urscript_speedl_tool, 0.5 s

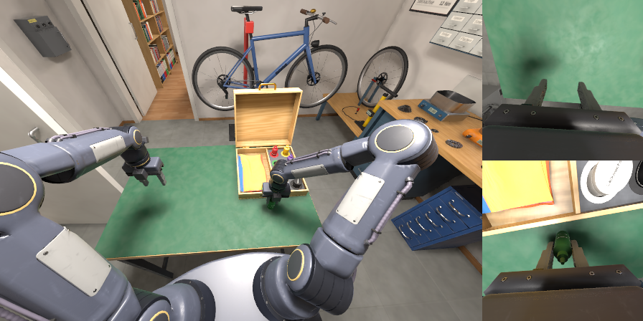R 144 678 357, -1 100 1, 100 1 -3, 31. L -337 524 356, -1 100 0, 100 1 6, 58. Base. Head -12 48. Camera 1597, 0 74 67, 100 0 0

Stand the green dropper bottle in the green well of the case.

speedl(in_tool([0.002, 0.000, -0.051, -0.01, 0.00, 0.00]), a=5) # right
rq_move(189) # right
speedl(in_tool([0.000, 0.000, 0.000, 0.00, 0.00, 0.00]), a=5) # left
rq_move(121) # left
set_base([0.000, 0.000, 0.000])
set_head([0.00, 0.00])
